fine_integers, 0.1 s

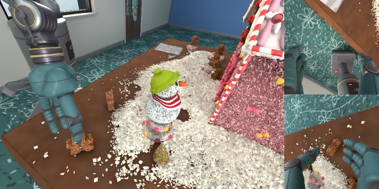R 352 -856 893, 8 -33 -94, -57 76 -31, 91, tips 0 -61 232, 37 58 234, 0 59 234, -37 58 235. L 715 266 1084, 0 0 -100, 0 -100 0, 202, tips 0 120 232, 37 -117 234, 0 -117 234, -37 -117 234. Camera 528 -1197 1307, 17 76 -62, 98 -17 6
35162,-85562,89325,9366,-29231,5310,9136,0,-6091,23177,3685,5819,23437,0,5875,23447,-3685,5843,23465,71499,26583,108410,-31405,-14,64,20170,0,11954,23181,3685,-11687,23449,0,-11687,23449,-3685,-11687,23449

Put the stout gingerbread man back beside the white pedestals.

34719,-85648,89061,8106,-30898,4130,8425,0,-5591,23177,3685,5320,23437,0,5375,23447,-3685,5343,23465,71541,26571,108378,-31407,-10,17,20170,0,11957,23179,3685,-11691,23447,0,-11691,23447,-3685,-11691,23447
